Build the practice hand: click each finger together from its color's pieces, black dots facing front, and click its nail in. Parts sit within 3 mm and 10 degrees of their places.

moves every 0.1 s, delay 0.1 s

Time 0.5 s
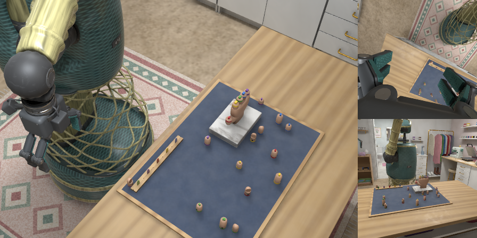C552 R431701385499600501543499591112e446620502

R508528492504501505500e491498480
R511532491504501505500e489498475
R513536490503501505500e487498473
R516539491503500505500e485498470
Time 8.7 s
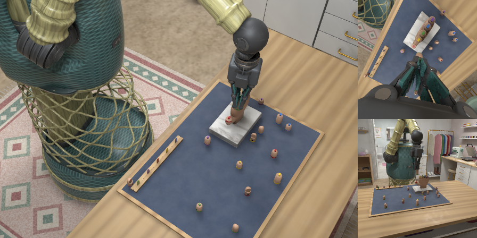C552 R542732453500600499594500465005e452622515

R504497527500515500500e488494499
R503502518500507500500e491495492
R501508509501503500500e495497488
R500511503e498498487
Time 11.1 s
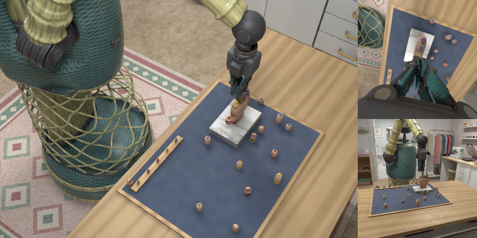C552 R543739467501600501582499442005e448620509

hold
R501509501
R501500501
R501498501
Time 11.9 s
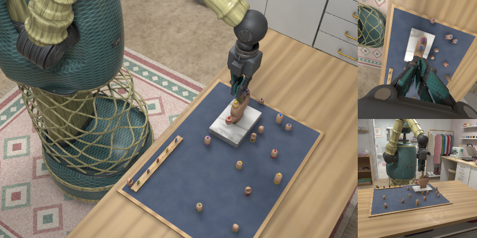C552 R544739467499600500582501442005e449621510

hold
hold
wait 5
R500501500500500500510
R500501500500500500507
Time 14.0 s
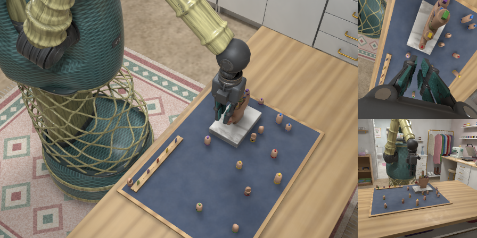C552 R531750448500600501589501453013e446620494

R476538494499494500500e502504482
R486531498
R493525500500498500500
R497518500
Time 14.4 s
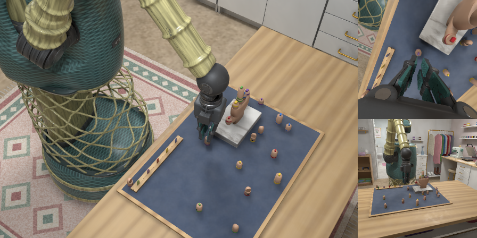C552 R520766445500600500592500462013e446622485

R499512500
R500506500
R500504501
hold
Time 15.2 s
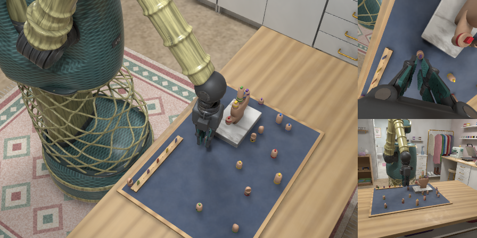C552 R520772445500600500593500463013e449624483

R503511503
R501507502
hold
hold
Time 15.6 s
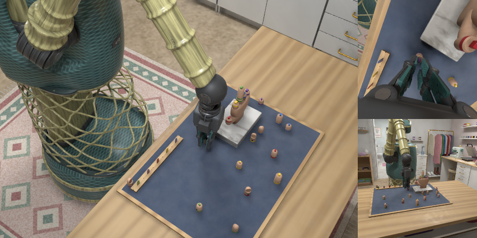C552 R520776446500600500593500463013e452626482

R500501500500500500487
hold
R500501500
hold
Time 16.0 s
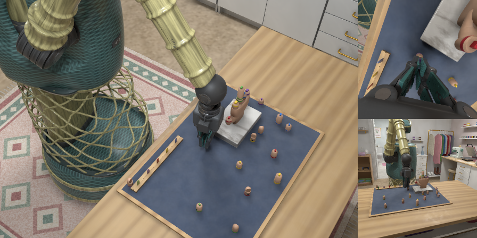C552 R520776446500600500593500463005e452626482

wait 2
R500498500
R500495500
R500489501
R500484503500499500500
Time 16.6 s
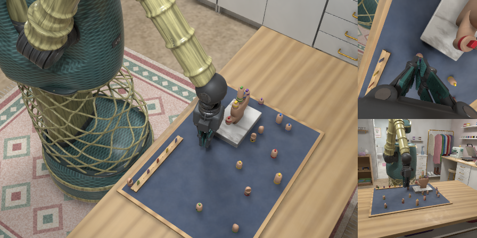C552 R520774446500600500593500463006e451625483

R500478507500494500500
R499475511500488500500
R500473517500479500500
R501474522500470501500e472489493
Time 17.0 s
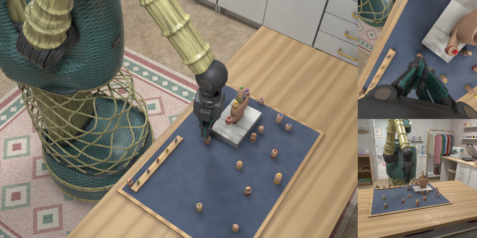C552 R520764450500600500597500475000e445621485

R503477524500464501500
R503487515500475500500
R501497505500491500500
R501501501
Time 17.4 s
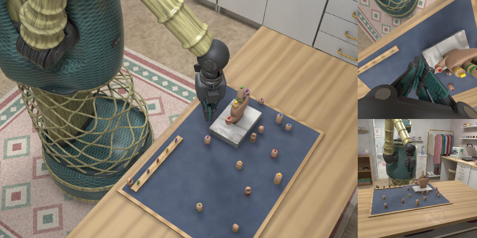C552 R521755457500600499599500515000e435617482

R500501500500500500513
R500501499
R500502497500501500500
R499506493500505500500
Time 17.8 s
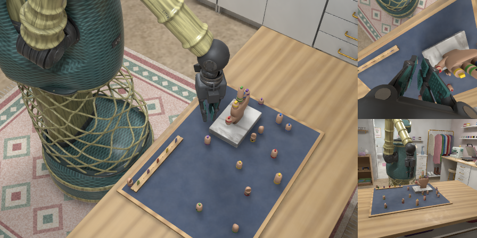C552 R521755457500600499599500516013e435617482

R499510488500510500500
R498514484500518500500
R498518481500525500500
R499519482500526500500
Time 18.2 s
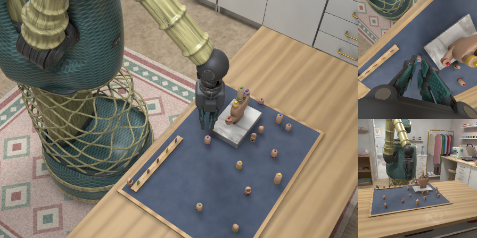C552 R520760451500600500600500495013e438619482

R499518486499524499500
R499517491499517500500
R499515495500509500500
R500513498
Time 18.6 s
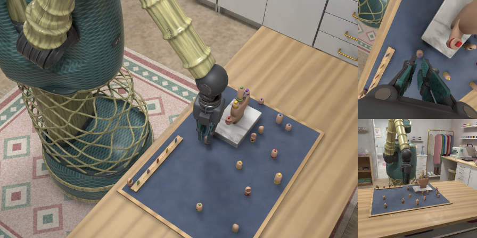C552 R520767446500600499594500465013e447622485

R499511499
R500508500499500500500
R500505500
R500503500
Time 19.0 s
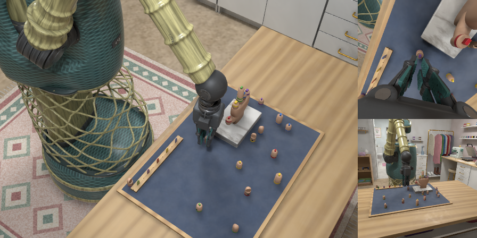C552 R520772445500600499593500464013e450624484

hold
hold
R501506503e501501496
R501511504e504503496
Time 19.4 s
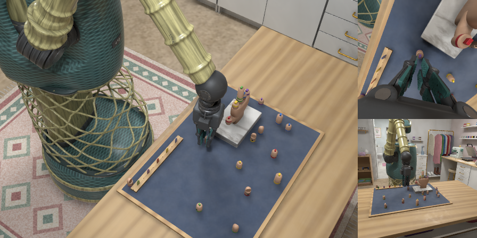C552 R520772445500600499593500464013e450624485

R501511503
R501507502
R500504501
hold
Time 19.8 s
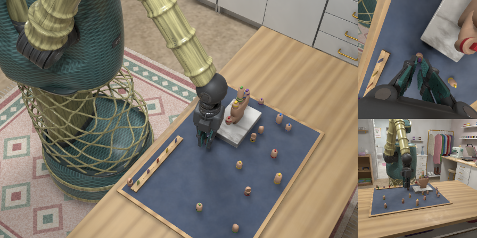C552 R520776446500600499593500464013e452626483

R500502500500500500487
hold
hold
R500502500
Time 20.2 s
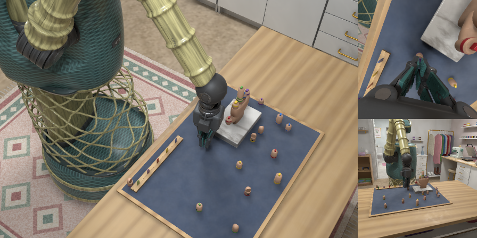C552 R520776446500600499593500464005e452626483

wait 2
R500499500
R500496500
R500491502
R500486504500499500500
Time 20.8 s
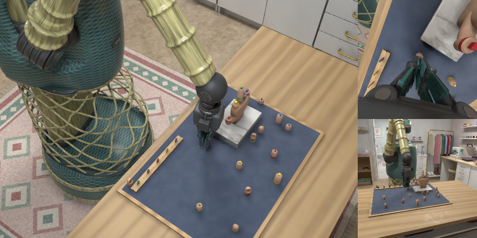C552 R520774446500600499593500464005e452625484

R499482510500495500500
R499480517500488500500
R501479523500479500500
R503479525501470500500
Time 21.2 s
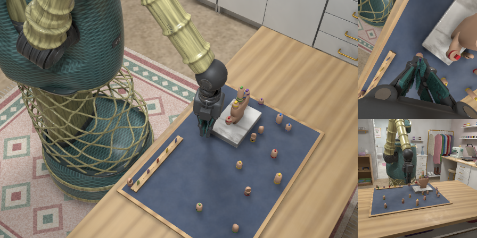C552 R520766452500600499597500476005e446621487

R505480526501463501500
R507480526501458501500e477495479
R511480527500456501500e480498474
R513481526500456500500
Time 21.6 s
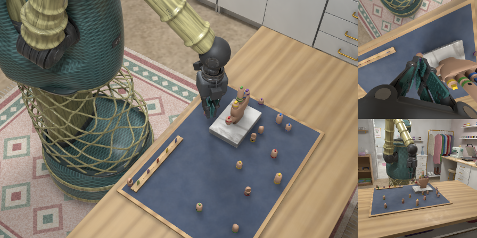C552 R523756463500600499594500534005e436618483

R516482524501456500500
R518482523501456500500
R521482521501456501500
R523483519500456501500e505514467
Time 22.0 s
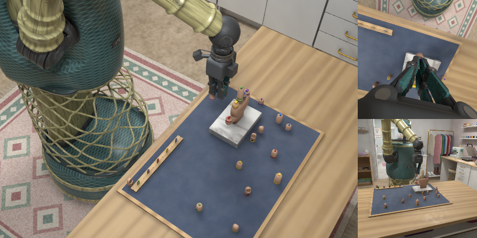C552 R529748472501600499559500581005e432619471

R525484517500456500500
R526485515501456500500
R526487511501456500500
R526490508501456500500
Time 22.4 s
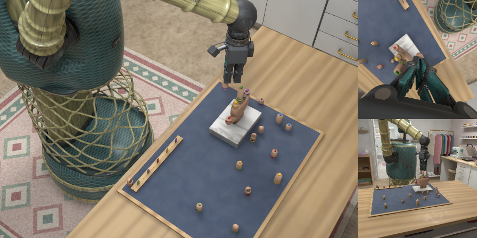C552 R541740481500600500488500599005e435626458

R523493506500458500500e517523473
R521494504500460500500
R518496503500466500500
R515499502500474500500
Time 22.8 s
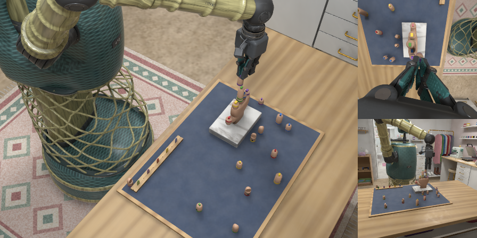C552 R550736482500600501432500574005e443636446

R511502501500484500500
R508505501500492500500
R504508500
R501511500
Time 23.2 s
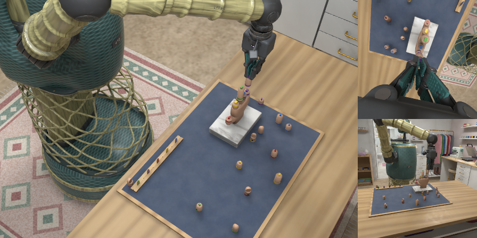C552 R555737483500600501418500558005e448640443

R499511500
R500509501
R500506501
R500504500
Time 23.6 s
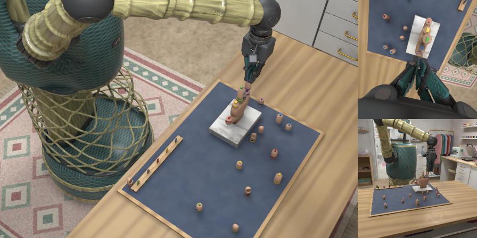C552 R555741483500600501418500558005e449641443

hold
hold
R500501501
hold
hold
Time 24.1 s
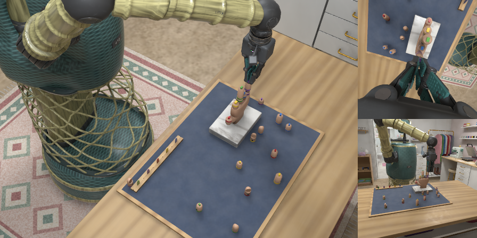C552 R555741483500600501418500558005e449642443

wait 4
R499502501
R499504501
R499505501
R500506500
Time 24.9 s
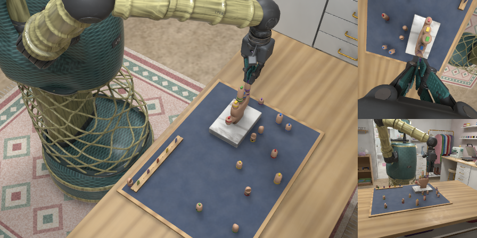C552 R555742483500600500418500558005e450642443

R500508500e502504496
R500512500
R500514500
R500519500
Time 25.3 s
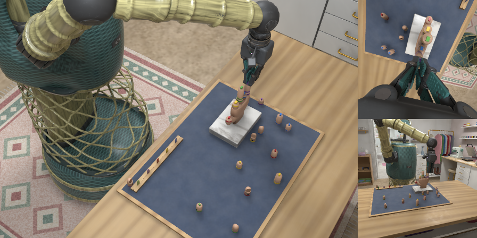C552 R555744483500600500418501558005e450642443

R500520501
hold
hold
R499509501
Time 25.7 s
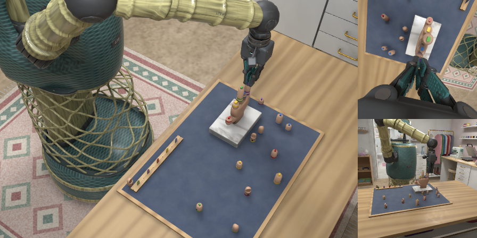C552 R555744483500600498418501558005e451642444

R499501501
R499499501
hold
hold
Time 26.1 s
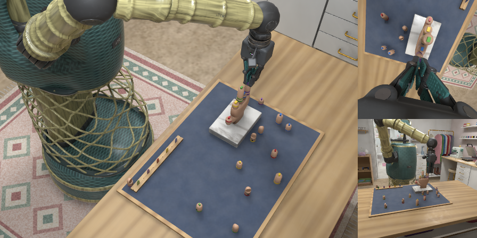C552 R555744483500600500418500558005e450642443

R500501501500500500500
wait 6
R500501500
R500501500500500500510
R500501500500500500507
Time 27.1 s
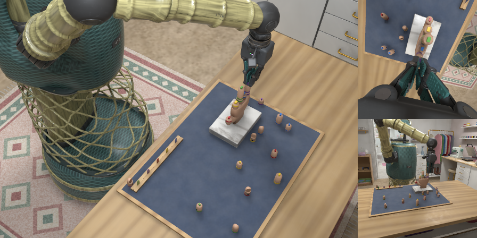C552 R555744483500600500418500558005e450642443

hold
hold
R501501502
R507496505
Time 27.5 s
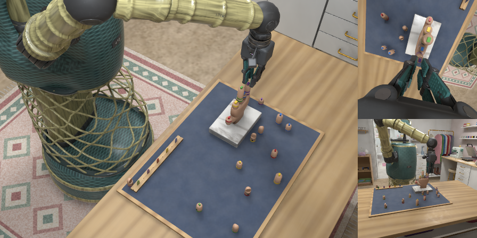C552 R555744483500600500418500558013e450642443

R517493507501498500500
R535497507500495500500
R550507502500492500500
R553522492500488500500e542533503
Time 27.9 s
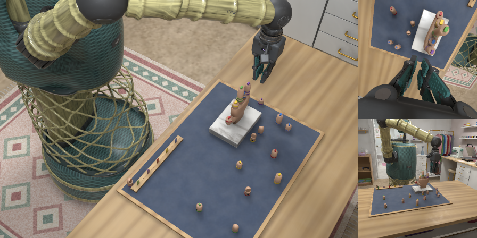C552 R566742485500600501415500553013e457644446

R546534483500486500500e538539495
R530542481500487499500e528535491
R517544486500489499500
R507538492500493499500
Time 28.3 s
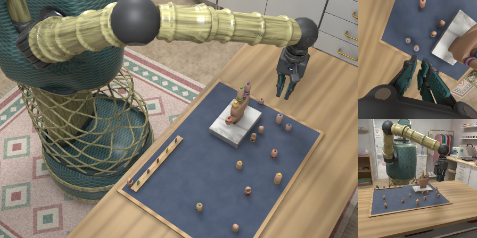C552 R582754479499600501408499539013e473660446

R503530496500496499500
R500520499
R499513500
R499507500
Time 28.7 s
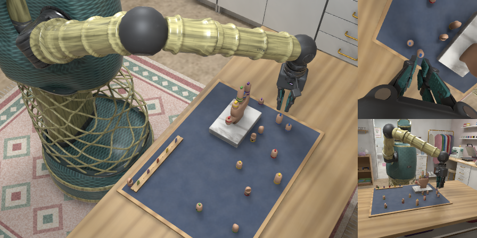C552 R584768477500600501405499531013e477666444

R500504500
hold
hold
hold
R499506498500502500500
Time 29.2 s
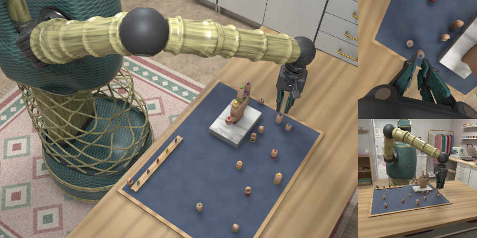C552 R584770477500600501405500532013e478667444

R498512496500503500500
R498512497
R499507499
R500503501
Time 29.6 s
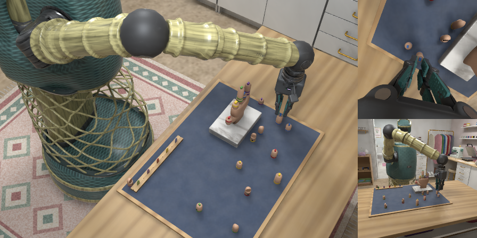C552 R583773476500600501406499534013e478668443

R500502501
R500502500500500500493
R500502500500500500493
R500502501500500500491
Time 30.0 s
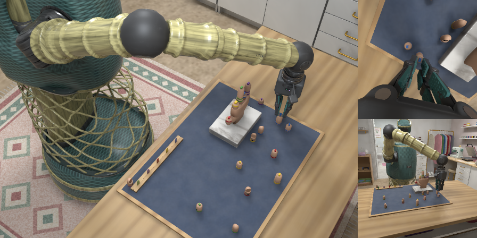C552 R583773476500600501406500534009e478668443

hold
hold
hold
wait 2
R500492500e496498497
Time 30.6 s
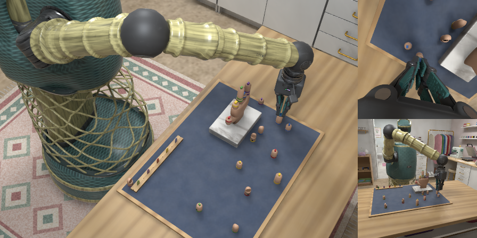C552 R583773476500600500406500534005e478668444

R499479500e492493497
R492460500500501500500e483481499
R484446502500503500500e475471500
R474440502500506500500e466465499
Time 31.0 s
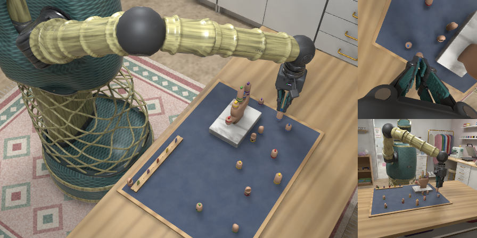C552 R582764476500600501406500534005e474664443

R466442502500508500500e461463498
R459448502500511501500e457464498
R456455503500512501500e456467498
R459468503500511501500e460474498
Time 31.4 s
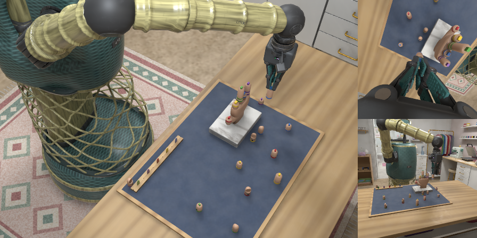C552 R568739477501600501411501546005e457648442

R464480502500509501500
R474499501500506501500
R485514501
R494518501500501501500
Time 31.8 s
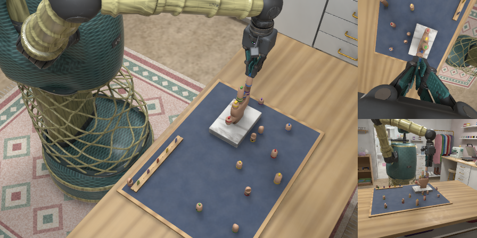C552 R553729478501600501418501557005e443639441

R499515500
R500511500
R500509500
R500506501
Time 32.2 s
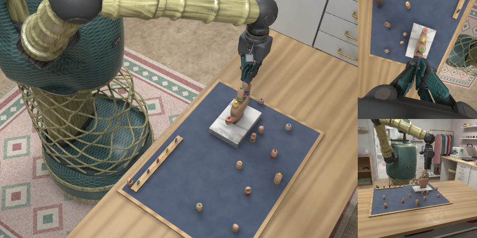C552 R551736478500600501418500558005e444640440

R500504501
hold
hold
hold
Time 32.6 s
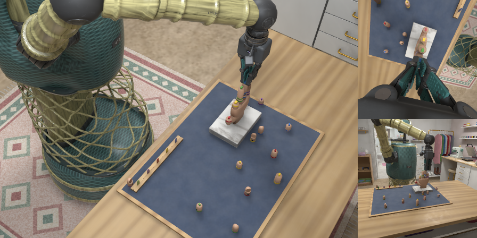C552 R551738478500600501418500558005e444640440

R500501501
R500502501
R500504501
R500506500
R500509500
R500511501
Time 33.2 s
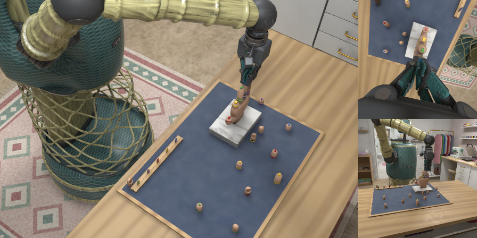C552 R551739478500600501418500558005e445641440

R500513501e504505496
R500518500
R500519500
hold
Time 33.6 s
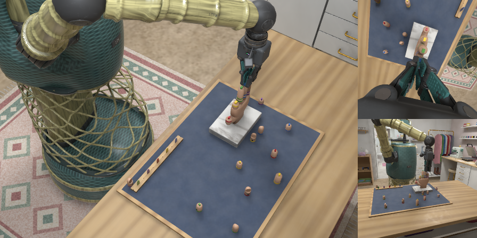C552 R551740478501600499418501557005e446641440

hold
R499509500
R500500500
R499499500
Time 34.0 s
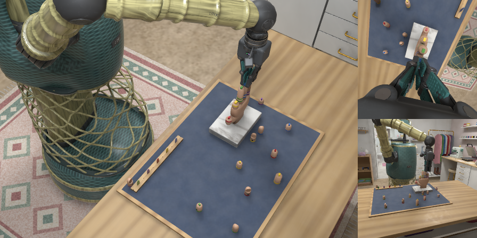C552 R551740478500600499418501557005e446641441

hold
R500499501
hold
R500499501500500500510
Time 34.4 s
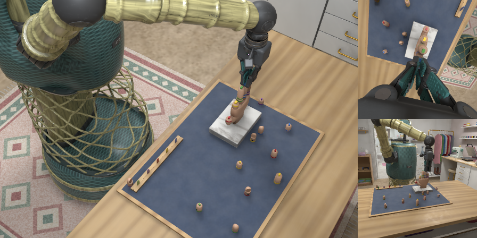C552 R551740478500600501418500557005e445641440

R500499501500500500507
hold
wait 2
R499499500
R500500500
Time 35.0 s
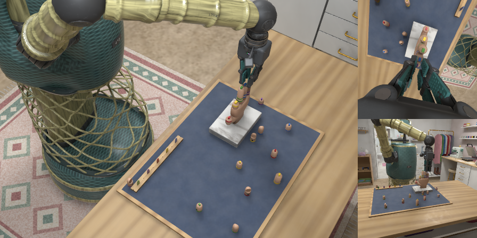C552 R551739478500600501418500557013e445641440

R504495498
R510489495500499500500
R525492483500496500500
R537502470500493500500e524522492
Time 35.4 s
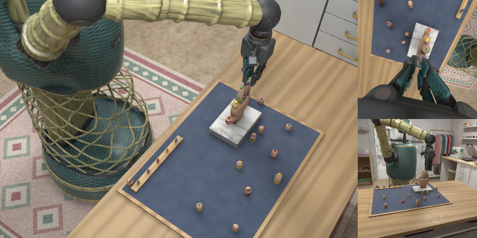C552 R555736476500600501417500556013e445641440

R541516459500489500500e527531485
R536527453500486500500e526535482
R526536453500484500500e521536479
R519544455500483499500e515535478
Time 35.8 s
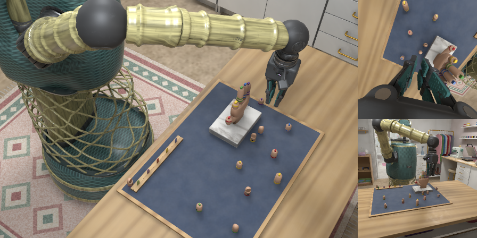C552 R569742461500600501410499544013e456653435

R511549464499486499500e511531480
R504548475499489499500
R501540488499493499500
R500532495500496500500
